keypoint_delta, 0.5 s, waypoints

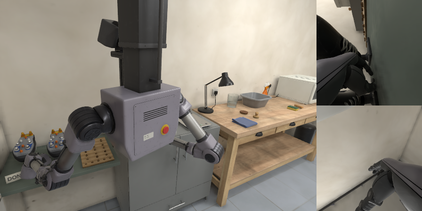R 95 428 1174, 53 -68 51, -85 -41 33, 96, tips 15 -12 123, 26 105 124, 5 106 125, -16 106 122, -40 102 103. L -746 797 998, -65 52 54, -55 17 -82, 11, tips 15 -28 125, 22 -64 125, 5 -44 74, -11 -40 66, -27 -38 59. Base. Camera 813, 1 34 94, 100 -3 0

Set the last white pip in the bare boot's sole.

R500500500 L486502522t500501500m500500500r500500500l500500500
